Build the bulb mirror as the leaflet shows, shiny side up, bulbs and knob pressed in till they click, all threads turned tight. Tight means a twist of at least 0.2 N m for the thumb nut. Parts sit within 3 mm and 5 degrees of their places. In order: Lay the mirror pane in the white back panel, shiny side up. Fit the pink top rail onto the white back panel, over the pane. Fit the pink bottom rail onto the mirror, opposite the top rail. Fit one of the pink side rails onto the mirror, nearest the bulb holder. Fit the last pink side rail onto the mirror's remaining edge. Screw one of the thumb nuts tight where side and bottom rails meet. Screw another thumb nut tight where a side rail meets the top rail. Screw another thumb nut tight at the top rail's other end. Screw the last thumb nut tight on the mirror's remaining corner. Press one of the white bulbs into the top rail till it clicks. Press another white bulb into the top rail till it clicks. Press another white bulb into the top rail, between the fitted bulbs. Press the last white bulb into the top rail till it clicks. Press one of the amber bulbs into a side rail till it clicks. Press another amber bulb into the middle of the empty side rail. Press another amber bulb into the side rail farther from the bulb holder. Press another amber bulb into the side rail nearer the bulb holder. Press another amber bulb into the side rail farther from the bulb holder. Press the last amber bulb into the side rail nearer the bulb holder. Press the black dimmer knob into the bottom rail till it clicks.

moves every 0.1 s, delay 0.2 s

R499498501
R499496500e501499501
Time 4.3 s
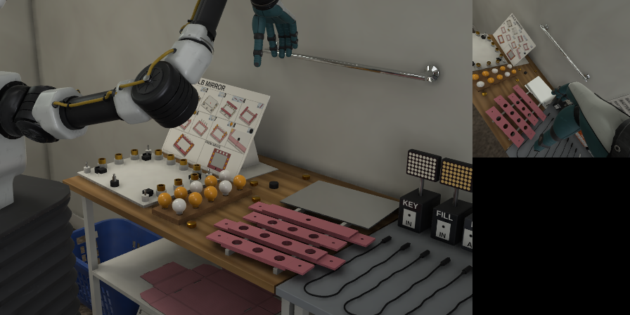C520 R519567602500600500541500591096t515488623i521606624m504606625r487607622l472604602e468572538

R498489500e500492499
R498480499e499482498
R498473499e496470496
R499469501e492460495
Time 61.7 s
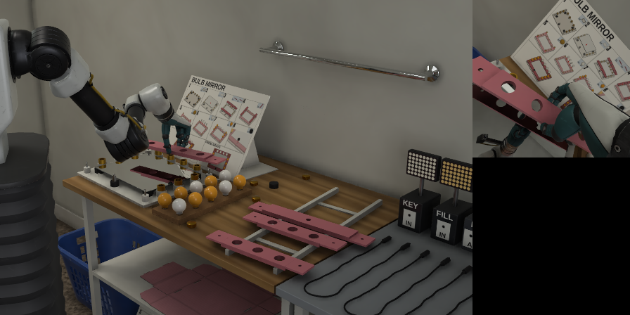C520 R450672756500600500557500582043t515518624i524577625m506577625r490543556l478542551e428632655

hold
hold
R500499510500507500500
R500502520500514500500
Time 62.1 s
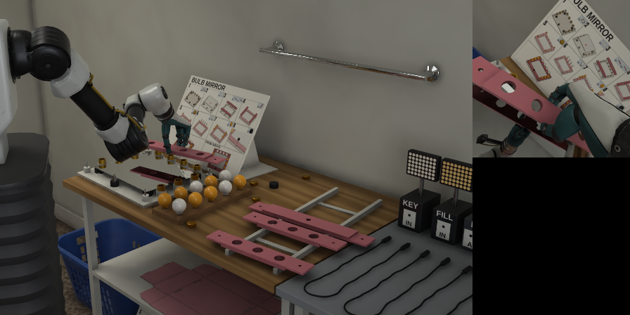C520 R451672755500600500557500582043t515518624i524577625m506577625r490543556l478542551e428631655

R499506524500516500500
R498510520500513500500
R499507512501508499500
hold
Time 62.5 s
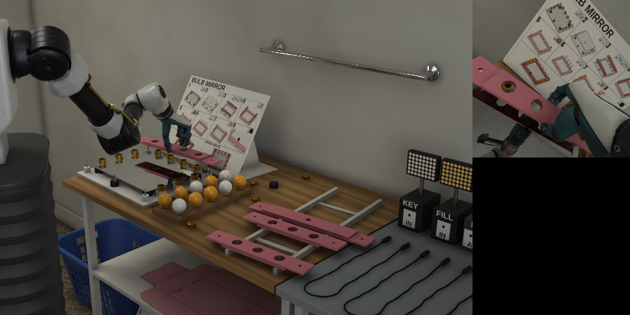C520 R451674762500600499568501573043t515518624i524577625m506577625r490543556l478542551e420629664

hold
hold
R499497498500500500500
R499498499
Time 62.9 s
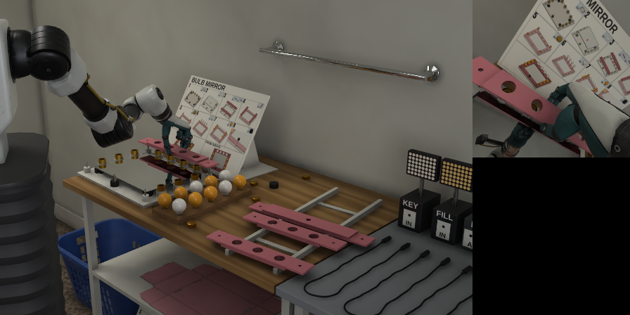C520 R451676765500600500573500568043t515518624i524577625m506577625r490543556l478542551e416627668

hold
hold
hold
hold
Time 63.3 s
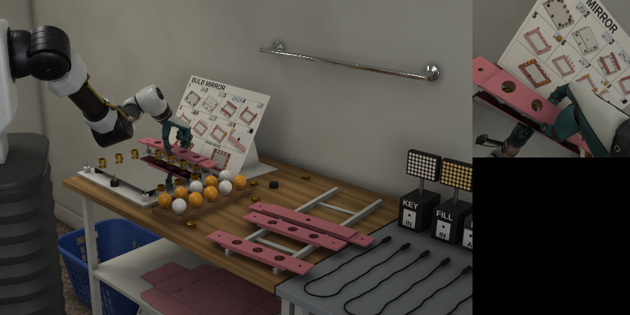C520 R451676765500600500573500568043t515518624i524577625m506577625r490543556l478542551e416627668

R500501498
R500505498
R499508498
R499506498
R500503499
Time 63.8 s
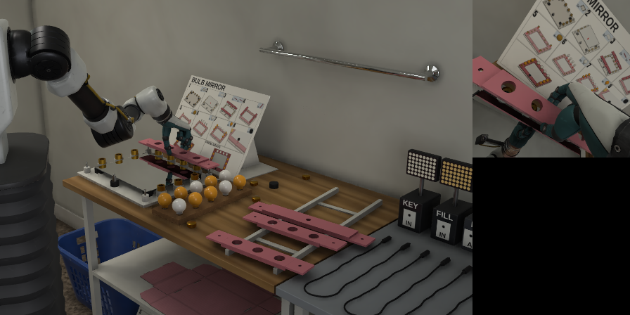C520 R451677765500600500573500569043t515518624i524577625m506577625r490543556l478542551e416627668

R500500499
R499499499
R498499499
R498499498
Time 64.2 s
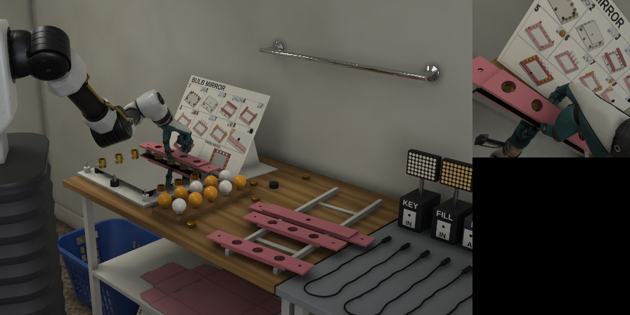C520 R451680765500600500573500569043t515518624i524577625m506577625r490543556l478542551e416627669

R498499498
R500499497
R501500498
R501500499
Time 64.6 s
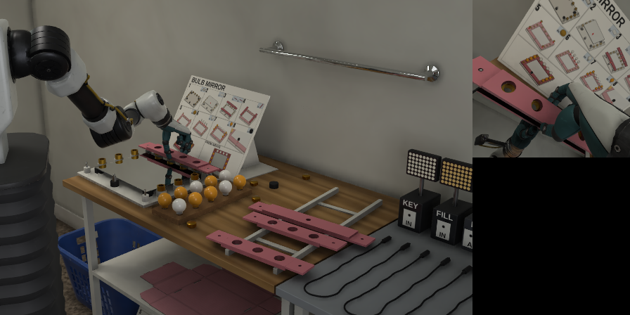C520 R451681765500600500573500569043t515518624i524577625m506577625r490543556l478542551e416627668

R500500500
R499500500
R499501500
R499502499
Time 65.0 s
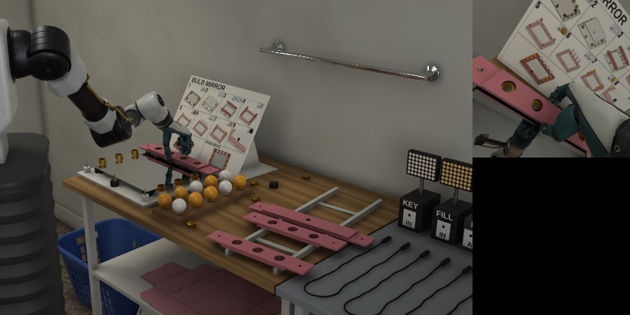C520 R451682765500600500573500569043t515518624i524577625m507577625r490543556l478542551e415627669

R499503499
hold
hold
hold
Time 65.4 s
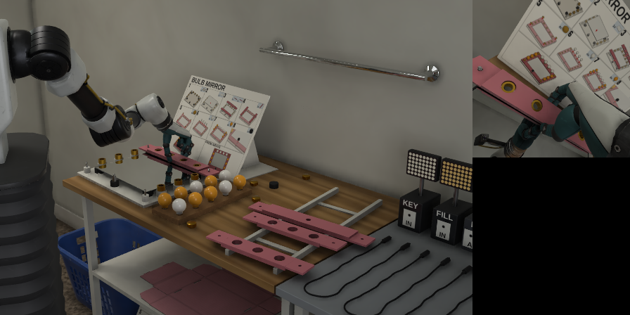C520 R451684765500600500573500569043t515518624i524577625m507577625r490543556l478542551e415626669

Rt502523494i499488498m499489497
Rt500499500i500499500m500499500
Rt500498500i500502500m500502500
Rt500497500i500504500m500504500
R499498498t500492500i500509500m500509500r500499502l500499501
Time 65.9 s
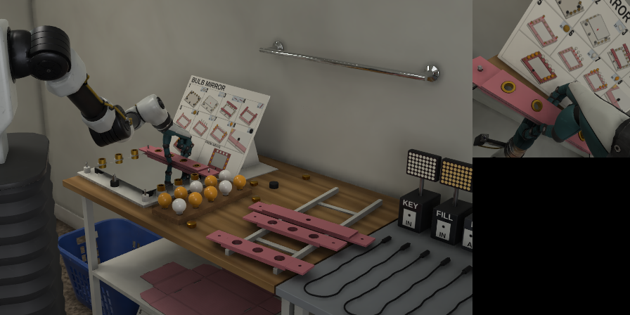C520 R451684765500600500573500569046t515516624i524577625m506577625r490543556l478542551e415626669

Rr500496503l501498505
Rt500496500i500502500m500502500r500499505l500499503
Rt500501500i500498500m500498500r500499503l501498506
Rr500501505
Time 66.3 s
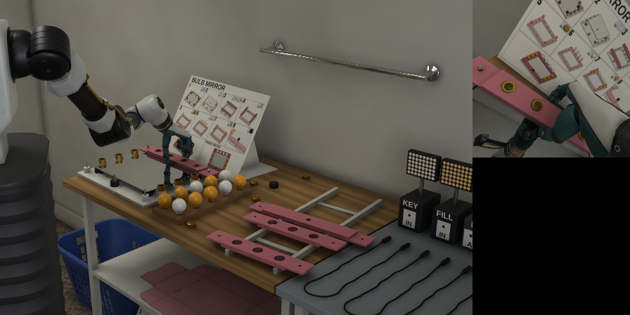C520 R451684765500600500573500568062t515508624i524585625m506585625r490540559l478540554e415626669

Rt500502500r500499505
Rr500499505l500500502
Rr500500502
Rr500500501l500500501
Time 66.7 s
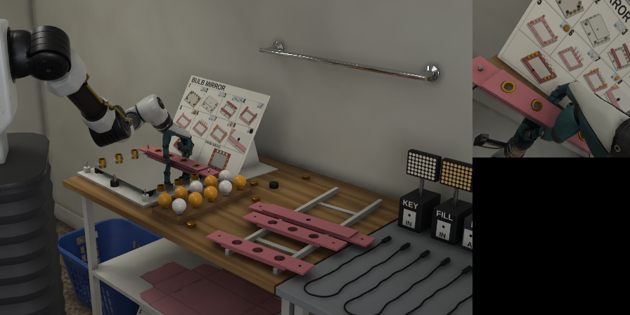C520 R451684765500600500573500568057t515510624i524583625m506583625r490540564l479539558e415626669

R500495499500499500500
R499482497500493500500
R497468494500486500500
R495468490500477500500
R494479488500470500500
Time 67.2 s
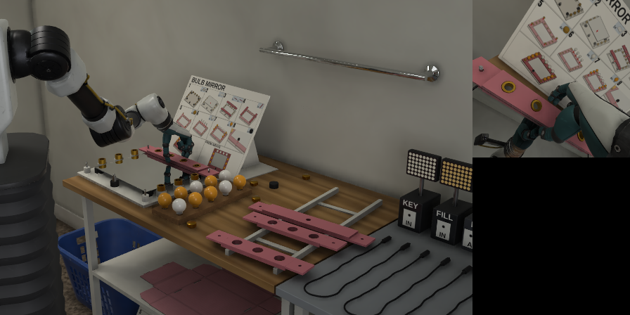C520 R451682765500600500571500571057t515511624i524583625m506583625r490540566l479539559e416627668

R494490487500467500500
R494494489500468501500
R495496492500479501500
hold
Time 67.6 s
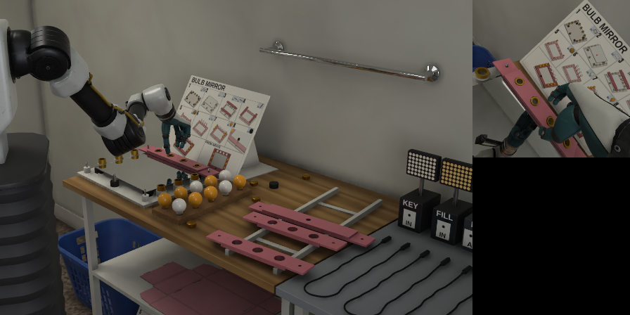C520 R449673761501600500540500592057t515511624i524583625m506583625r490540566l479539559e427630659

hold
hold
hold
hold
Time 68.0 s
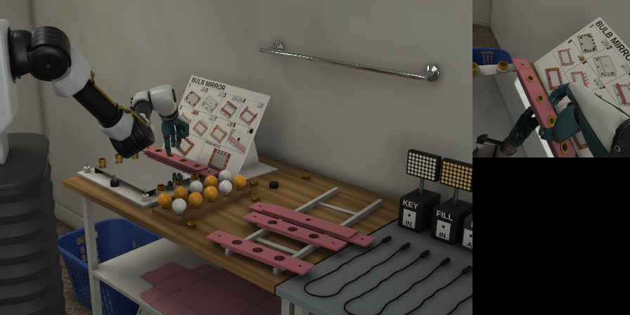C520 R448673759500600500523500597057t515511624i524583625m506583625r490540566l479539559e431629656

B499498494
B496496482
B493493469
B491490457
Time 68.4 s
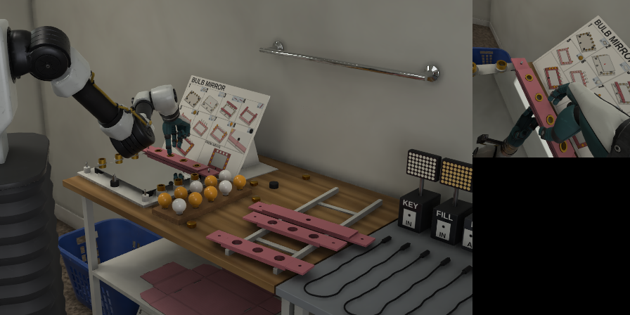C520 R452673757500600500525500597057t515511624i524583625m506583625r490540566l479539559e434629653

B489487446
B486485437
B484483429
B483482424
